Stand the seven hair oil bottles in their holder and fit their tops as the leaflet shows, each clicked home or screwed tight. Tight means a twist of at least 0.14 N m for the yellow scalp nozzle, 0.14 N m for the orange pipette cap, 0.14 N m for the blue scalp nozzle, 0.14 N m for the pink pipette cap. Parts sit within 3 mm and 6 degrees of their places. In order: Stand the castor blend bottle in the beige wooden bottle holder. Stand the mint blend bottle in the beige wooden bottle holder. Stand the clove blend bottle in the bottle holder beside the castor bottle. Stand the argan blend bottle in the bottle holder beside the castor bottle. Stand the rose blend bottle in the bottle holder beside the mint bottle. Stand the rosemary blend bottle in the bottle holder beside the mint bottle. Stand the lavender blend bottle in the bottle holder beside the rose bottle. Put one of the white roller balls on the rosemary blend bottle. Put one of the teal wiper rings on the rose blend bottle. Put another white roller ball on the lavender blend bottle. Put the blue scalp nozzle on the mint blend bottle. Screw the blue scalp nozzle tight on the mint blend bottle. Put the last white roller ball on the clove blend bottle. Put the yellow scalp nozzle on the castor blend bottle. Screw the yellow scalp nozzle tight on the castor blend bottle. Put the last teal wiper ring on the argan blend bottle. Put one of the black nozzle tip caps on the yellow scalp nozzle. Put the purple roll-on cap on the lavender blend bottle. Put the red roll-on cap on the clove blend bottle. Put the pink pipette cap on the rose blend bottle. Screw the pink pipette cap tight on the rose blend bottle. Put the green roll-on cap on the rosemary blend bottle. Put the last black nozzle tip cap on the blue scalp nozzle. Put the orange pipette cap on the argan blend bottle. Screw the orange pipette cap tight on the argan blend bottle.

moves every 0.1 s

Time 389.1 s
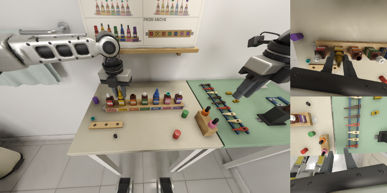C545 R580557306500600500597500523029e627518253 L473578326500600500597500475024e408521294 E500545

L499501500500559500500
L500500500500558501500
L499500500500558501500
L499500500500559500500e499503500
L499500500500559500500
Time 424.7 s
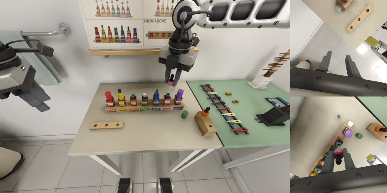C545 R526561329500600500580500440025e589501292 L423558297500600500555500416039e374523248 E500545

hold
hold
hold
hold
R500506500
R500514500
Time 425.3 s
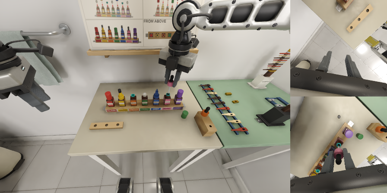C545 R526563329500600500580500440025e589502292 L423558297500600500555500417039e374523248 E500545

R500520499
R500522499
R501521500
R500518500
R500513500
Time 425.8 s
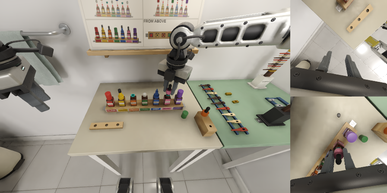C545 R526574329500600500580500440025e589507294 L423558297500600500555500417039e374523248 E500545

R500508500500496500500
R500505500500478500500
R500503500500458500500e501505501
R500502500500448500500
R500502500500447499500
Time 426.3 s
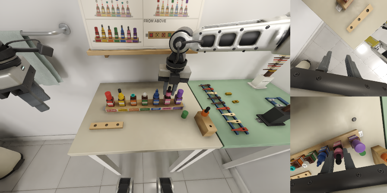C545 R526576329499600500600501490025e590510295 L423558297500600500555500417039e374523248 E500545

R500502500500447499500
R500502500500451500500e501505501
R501503500500470500500
R500503500500489500500
R500503500
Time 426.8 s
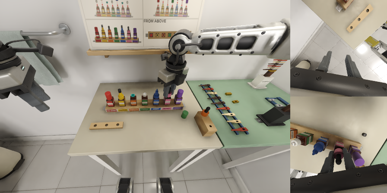C545 R527578329500600500583500555025e590512296 L423558297500600500555500417039e374523248 E500545

hold
hold
R500500500500524500500
R500500500500549500500
R500500500500557500500e498492499
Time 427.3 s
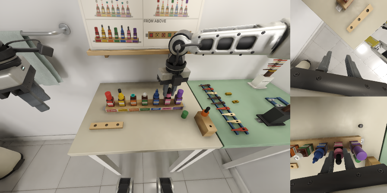C545 R527578329500600500599500511025e590512296 L423558297500600500555500417039e374523248 E500545

R500500500500557500500
R500500500500557500500
R500500499499557500500e497493499
R500500499499557500500
R500500499500557500500e496492499
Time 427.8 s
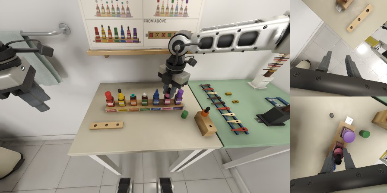C545 R527578329500600500556500417025e589508295 L423558297500600500555500417039e374523248 E500545

R500500499500557500500
R500500500499557500500e496490498
R500500500499557501500
R500500499500554500500
R500500499500536500500
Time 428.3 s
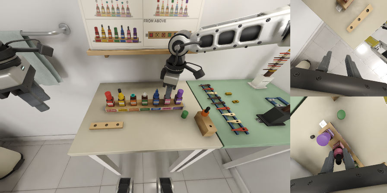C545 R527578329500600500458501409025e587503294 L423558297500600500555500417039e374523248 E500545

R500500500499516500514
R500500500499505500510
hold
hold
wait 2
R500500500500476500500e501501500
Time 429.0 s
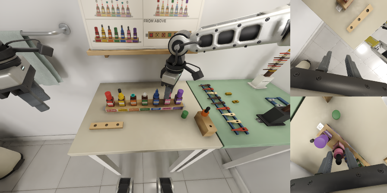C545 R527578329500600500451500413035e587503294 L423558297500600500555500417039e374523248 E500545

R500500500501452500500
R500500500501444500500
R500500500500444500500
R500500500500443500500e502507502
R500500500500443500500
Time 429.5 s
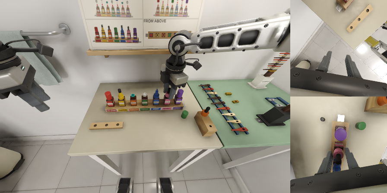C545 R527578329500600500547500412035e589507295 L423558297500600500555500417039e374523248 E500545

R500500500500443500500
R500501500500444500500
R500500500500444500500e501505501
R500500500501443500500
R500500500501443499500
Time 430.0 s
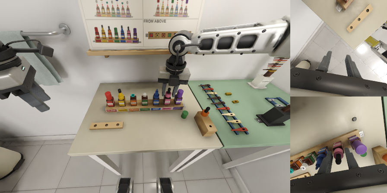C545 R527578329499600500600501500035e590511295 L423558297500600500555500417039e374523248 E500545

R500500500500443499500
R500500501500443500500e500504501
R500500500500447500500
R500500499500465500500
R500500500500484500478
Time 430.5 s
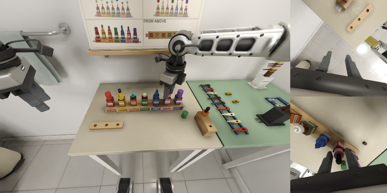C545 R526578329500600500558500581035e591514296 L423558297500600500555500417039e374523248 E500545

R500500500500494500500
R500500500
hold
hold
hold
R500500500500524500500
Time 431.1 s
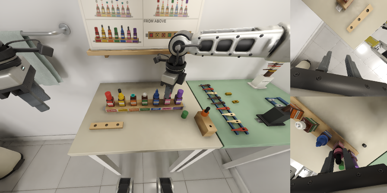C545 R527578329500600500558500582025e591514296 L423558297500600500555500417039e374523248 E500545

R500500500500548500500
R500500500500556500500e498492499
R500500500500557500500
R500500500500557500500
R500500500500557500500e497492499
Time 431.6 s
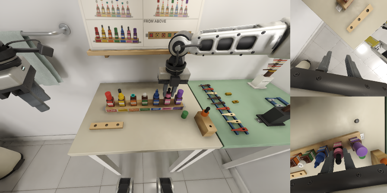C545 R526578329500600500599500489025e590512295 L423558297500600500555500416039e374523248 E500545

R500500500499557500500
R500500500499557500500
R500500500500557500500e497492499
R500500499500557500500
R500500499499557500500
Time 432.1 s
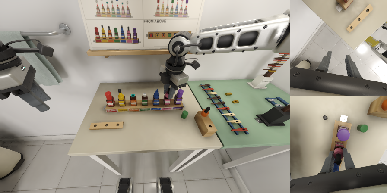C545 R526578329500600500536500407025e589507295 L423558297500600500555500417039e374523248 E500545

R500500499499556500500e496491498
R500500499499556500500
R500500499500554500500
R500500499500536500500
R500500499499516500515
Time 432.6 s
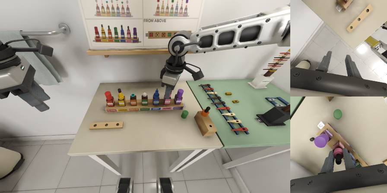C545 R526578329500600501453501412029e587503294 L423558297500600500555500417039e374523248 E500545

R500500500499505500510
hold
R500500500500500500500
hold
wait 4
R500500500500476500500e501501500
